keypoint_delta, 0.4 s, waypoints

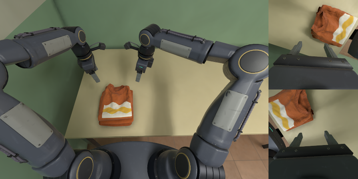R 31 473 442, -14 99 4, 27 0 96, 79. L -203 473 439, 13 99 5, 29 1 -96, 79. Base. Head 0 54. Camera 681, 0 81 58, 100 0 0

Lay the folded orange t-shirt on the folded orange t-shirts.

R552464465489506507532495520 L490463465511506508468495519 B500500500 E500499
